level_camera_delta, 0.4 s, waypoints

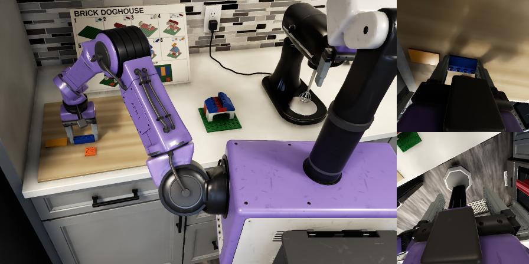R 392 469 701, 0 100 0, 100 0 4, 94. L -317 771 757, 0 100 0, 97 0 24, 63. Base. Camera 795, 5 69 72, 100 -7 0

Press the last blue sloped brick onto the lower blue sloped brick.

R500500500 L501481500500499500490 B500500500
